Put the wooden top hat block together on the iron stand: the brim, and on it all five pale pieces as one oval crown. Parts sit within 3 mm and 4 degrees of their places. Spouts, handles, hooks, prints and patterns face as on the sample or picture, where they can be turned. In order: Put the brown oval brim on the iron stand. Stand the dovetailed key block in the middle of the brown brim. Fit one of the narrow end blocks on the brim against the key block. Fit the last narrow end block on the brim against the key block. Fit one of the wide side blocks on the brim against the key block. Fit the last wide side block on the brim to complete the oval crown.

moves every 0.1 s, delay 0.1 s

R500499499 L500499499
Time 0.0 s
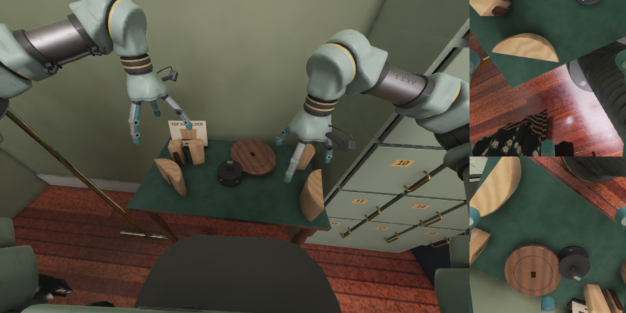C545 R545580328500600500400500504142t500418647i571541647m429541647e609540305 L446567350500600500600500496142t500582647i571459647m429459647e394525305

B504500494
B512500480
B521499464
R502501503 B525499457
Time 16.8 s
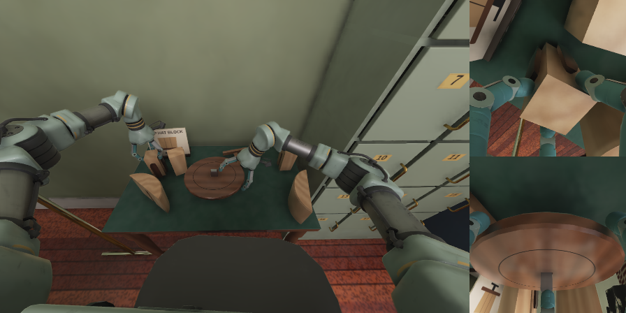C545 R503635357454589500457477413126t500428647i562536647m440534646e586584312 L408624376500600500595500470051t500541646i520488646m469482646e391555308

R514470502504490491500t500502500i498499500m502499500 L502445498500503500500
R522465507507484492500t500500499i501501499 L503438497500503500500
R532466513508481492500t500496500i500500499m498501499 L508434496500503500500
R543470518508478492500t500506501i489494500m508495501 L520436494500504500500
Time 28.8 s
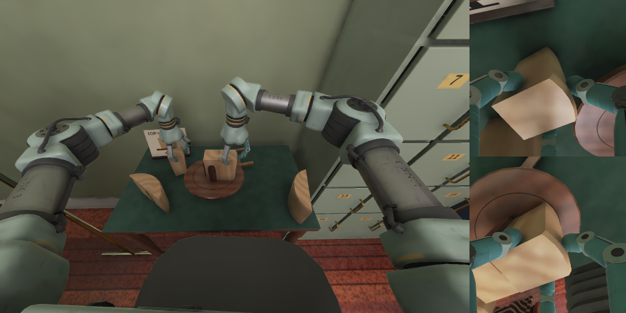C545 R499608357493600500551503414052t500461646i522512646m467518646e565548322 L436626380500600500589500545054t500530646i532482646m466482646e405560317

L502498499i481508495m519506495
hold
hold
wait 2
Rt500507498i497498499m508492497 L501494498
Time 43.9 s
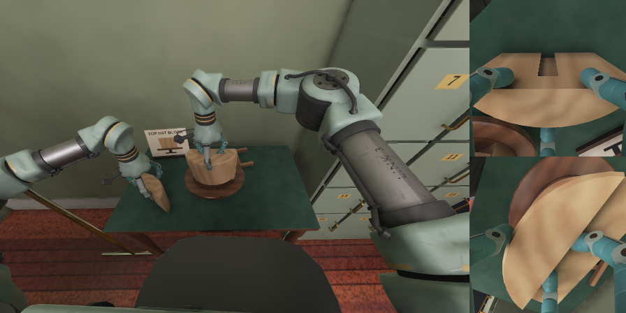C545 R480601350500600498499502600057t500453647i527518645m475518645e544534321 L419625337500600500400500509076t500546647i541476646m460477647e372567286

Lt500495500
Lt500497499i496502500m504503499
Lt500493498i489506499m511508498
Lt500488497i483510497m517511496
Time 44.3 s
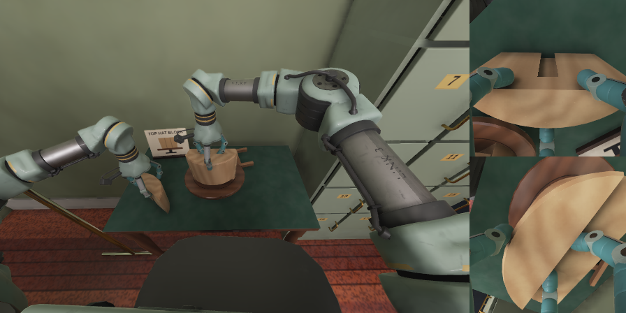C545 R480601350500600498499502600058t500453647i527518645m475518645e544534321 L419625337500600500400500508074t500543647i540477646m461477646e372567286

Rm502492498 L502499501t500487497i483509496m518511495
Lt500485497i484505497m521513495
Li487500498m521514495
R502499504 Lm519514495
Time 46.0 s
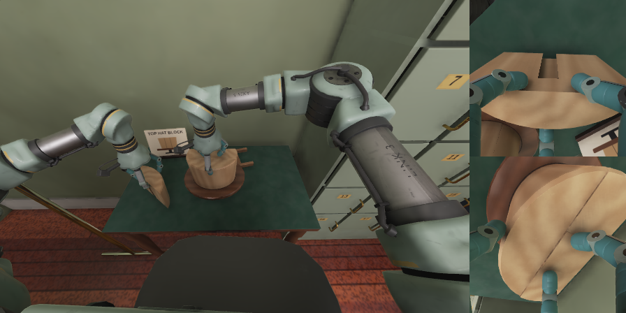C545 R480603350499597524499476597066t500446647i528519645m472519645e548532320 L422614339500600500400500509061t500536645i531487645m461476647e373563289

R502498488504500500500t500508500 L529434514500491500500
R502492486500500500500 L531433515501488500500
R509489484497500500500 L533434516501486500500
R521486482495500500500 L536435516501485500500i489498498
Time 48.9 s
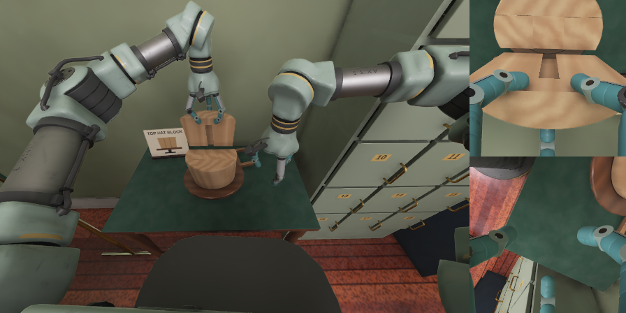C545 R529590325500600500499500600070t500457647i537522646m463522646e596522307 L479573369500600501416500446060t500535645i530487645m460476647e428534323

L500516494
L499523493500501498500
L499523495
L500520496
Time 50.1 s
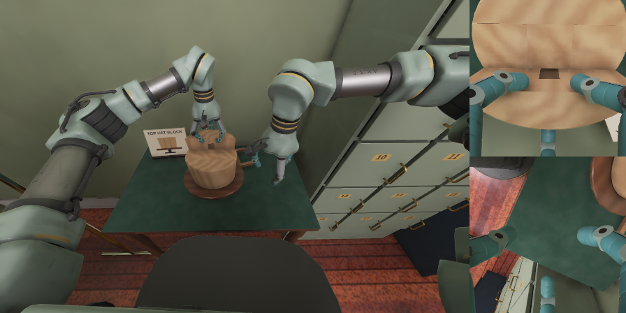C545 R529590325500600500499500600070t500457647i537522646m463522646e596522307 L479594367502600501415502447060t500535645i529486645m459477647e424550324

L500519489
R500498498 L500511485
L500506483m523515494
L500502484t500495499
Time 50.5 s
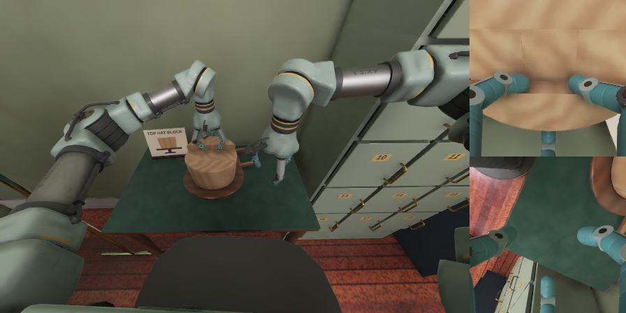C545 R529590325500600500499500600070t500457647i537522646m463522646e596522306 L478600365502600503415503447058t500532644i527485645m457476647e422556323

Lt500497500
Lt500499500i493499498
Lt500499500i496503499m527515495
hold
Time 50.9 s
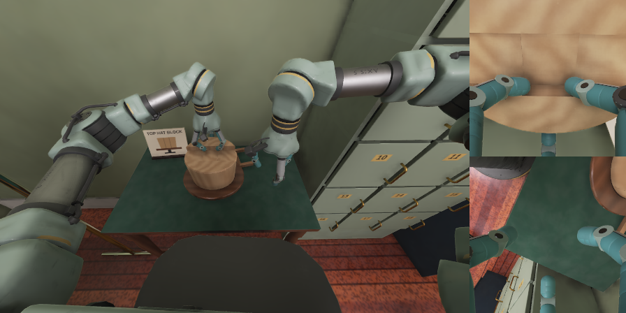C545 R529590325500600500499500600070t500457647i537522646m463522646e596521306 L478600363502600504415503447057t500528644i524485644m454475647e420556322

hold
L500501491496499500500t500501500i498501499m526514495
L501501491493499500500t500505501i504497501m520511498
L501502492489500500500t500511502i510493502m513507499
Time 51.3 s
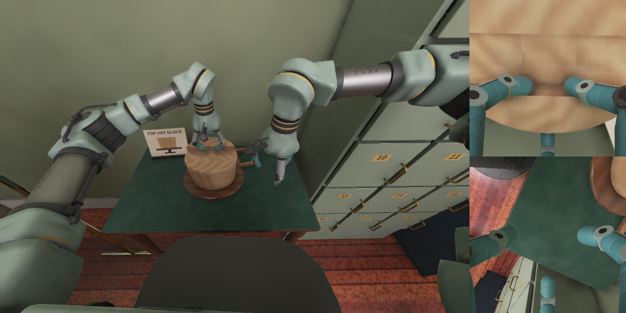C545 R529590325500600500499500600070t500457647i537522646m463522646e596521306 L478600363502600503415503447056t500529644i523487644m454473647e420556323

L501503493485500499500t500512502i512493503m511507500
L501504496482500499500i509495502m514509500
L501504498480500500500m518511499
L501505501481500500500m522514498
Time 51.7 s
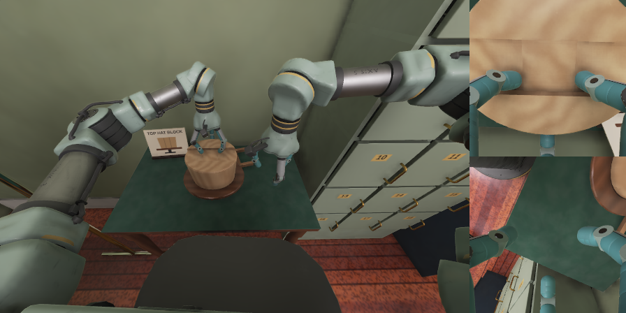C545 R529589325500600500499500600070t500457647i537522646m463522646e596521306 L478601363502599488415496447077t500541646i534480646m450470647e424555324

L501505502482500500500m525515497
Lm527516496
Lm528517496
L500500494496500500500m528517495
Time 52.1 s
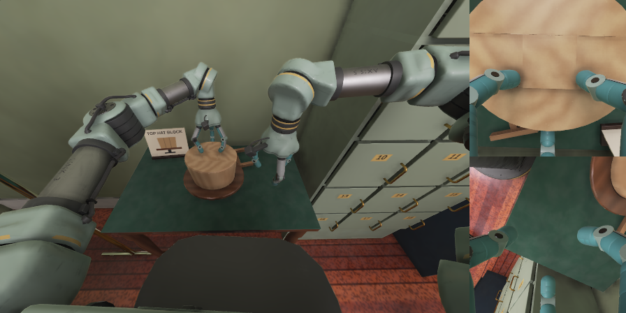C545 R529590325500600500499500600070t500457647i537522646m463522646e596521306 L478603365502596472415487448074t500541646i535480647m454473646e432552325

Lm529517494
Lm530518494
Lm531519493
Lm532520492
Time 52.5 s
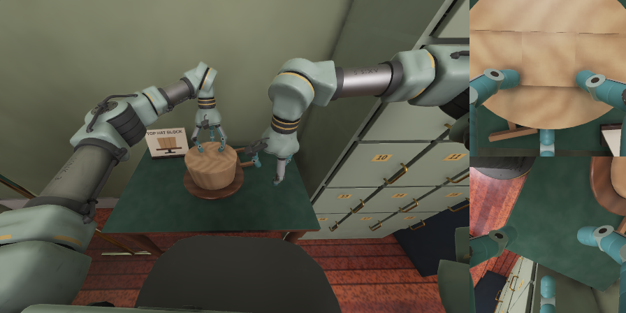C545 R529590325500600500499500600070t500457647i537522646m463522646e596521306 L478603365502596472415486448072t500541646i536480647m457474647e433552325

L502499492t500511501i510493500m523515496
L501499493t500520500i520487499m515510499
L501496495498500500500t500523500i526483498m508507501
L501492498500500500500i515491499m506505501
L496484497502500500500t500507500i505498500m504504502
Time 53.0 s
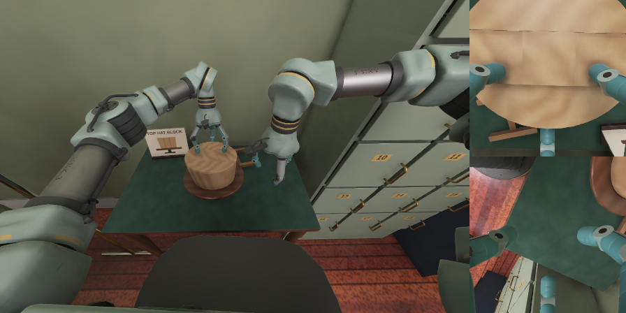C545 R529589325500600500499500600070t500457647i537522646m463522646e596521306 L478603365502596471415486448098t500559647i553469647m456474647e434552326

L488474493504500500500i498502501m503503501
L473469486506500500500m501501501
L457471476508500500500m498500500
L443478470508500500500m491494499
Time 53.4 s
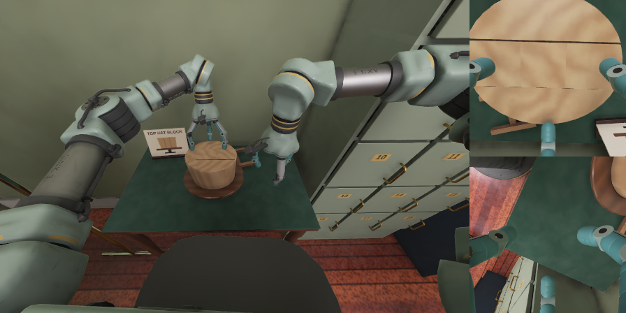C545 R529589325500600500499500600070t500457647i537522646m463522646e596522307 L475596365502597475415488448106t500566647i558467647m456475649e429548325

L436483466509500501500m489493498e426502472
L433488464509500501500m491493498
L433492464509500501500m494496498
L436495465509500501500
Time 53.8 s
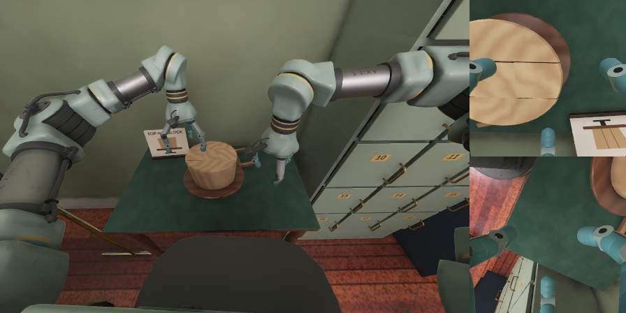C545 R529590326500600500499500600070t500457647i537522646m463522646e596522307 L457591356501599485415493447113t500566647i557467647m446469648e406548317

L440496467509500501500
L448497471508500501500
L457497476507500501500
L470498482505500501500
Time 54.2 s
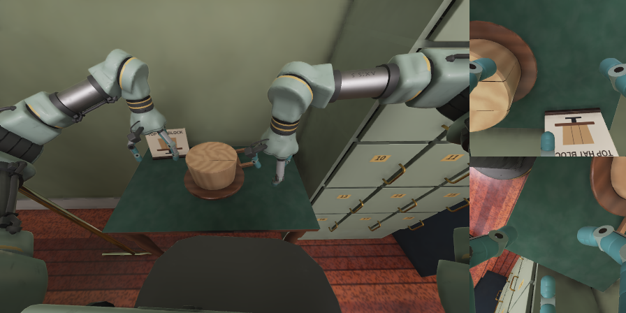C545 R529591326500600500499500600070t500457647i537522646m463522646e596522307 L437591346501600496415498447116t500566647i557467647m443467646e386550304

hold
L494499495
hold
hold
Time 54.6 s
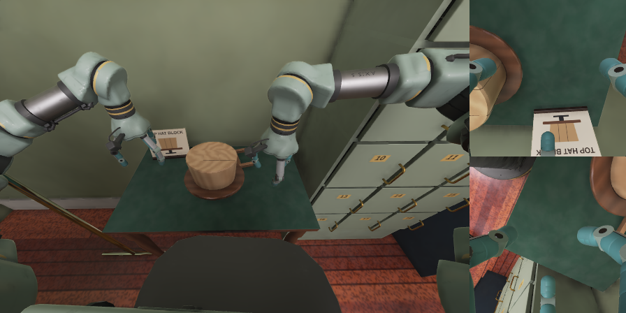C545 R529591326500600500499500600070t500457647i537522646m463522646e597522308 L429590342500600500415500447116t500566647i557467647m443467646e379551297

hold
hold
hold
hold
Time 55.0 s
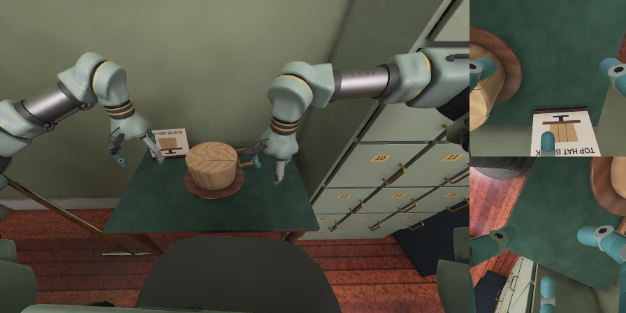C545 R529591326500600500499500600070t500457647i537522646m463522646e596522307 L429591342500600500415500447116t500566647i557467647m443467646e379551297

hold
hold
hold
hold
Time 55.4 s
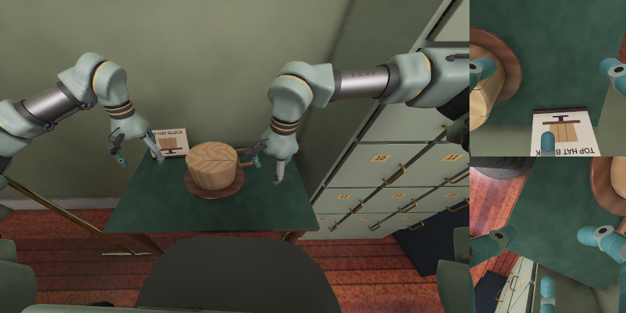C545 R529591326500600500499500600070t500457647i537522646m463522646e596522307 L429591342500600500415500447116t500566647i557467647m443467646e379551297

done
